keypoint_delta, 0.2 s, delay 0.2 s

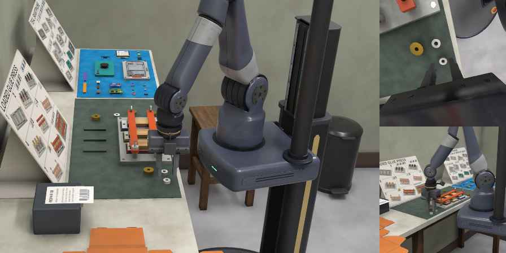R -5 864 1474, 1 100 1, 99 -1 13, 32. Base. Camera 900, 3 44 90, 100 -7 0

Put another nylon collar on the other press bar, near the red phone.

R501513499500500500500500500 B500500500
